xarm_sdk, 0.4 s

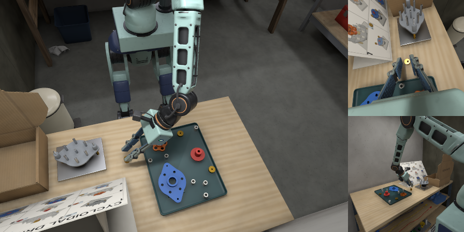R 559 -149 64, 5 -63 -77, -100 -9 0, 27. Base. Camera 905 -142 806, -51 21 -83, 27 96 8
arm.set_servo_cartesian([559.0, -148.8, 63.6, 179.8, -39.2, -85.0])
arm.set_gripper_position(166)
base.move(0.0, 0.0, 0.0)

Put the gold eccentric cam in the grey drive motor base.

arm.set_servo_cartesian([560.0, -155.6, 39.7, 179.8, -39.2, -84.8])
base.move(0.0, -0.1, 0.0)
